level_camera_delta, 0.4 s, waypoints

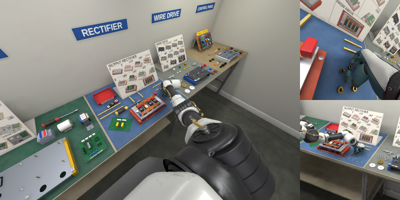R 126 702 703, -1 100 3, -33 -3 94, 13, tips 18 28 107, 17 67 108, 7 44 69, -10 40 61, -22 40 55. Base. Head -39 48. Camera 698, 0 75 67, 100 0 0

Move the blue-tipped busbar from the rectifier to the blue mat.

R501470500500500500498t500500500i500498500m499499505r500500505l500499504 B500500500
